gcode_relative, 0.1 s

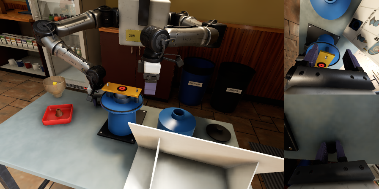R 437 -204 16, 0 0 -100, 9 -100 0, 25. L 616 52 248, 1 0 -100, 100 1 1, 72. Camera 1156 25 552, -84 0 -54, -4 100 6

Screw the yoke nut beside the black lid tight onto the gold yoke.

T1 G91 G1 X0.0 Y0.0 Z0.0 A0.0 B0.0 C0.0 S12.3
T2 G91 G1 X5.6 Y23.5 Z-9.4 A0.0 B0.0 C5.5 S31.6
